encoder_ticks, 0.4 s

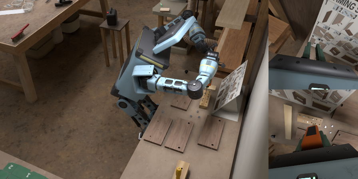R joints 124 23 -81 97 98 -101 -120, 488 -73 1026, 0 0 -100, 26 -97 0, 42. L joints 144 43 -120 122 53 -65 -88, 572 190 994, 71 1 -70, 1 -100 0, 18. Torso joints 399. Base. Camera 274 -1604 2312, -16 72 -68, 98 17 -5
3462,2310,1126,3148,3160,899,681,42,3689,2533,685,3434,2647,1314,1049,18,399,0,0,2048

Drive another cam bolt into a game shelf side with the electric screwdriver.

3464,2298,1120,3117,3152,904,662,32,3686,2533,684,3434,2645,1315,1050,18,400,0,0,2048
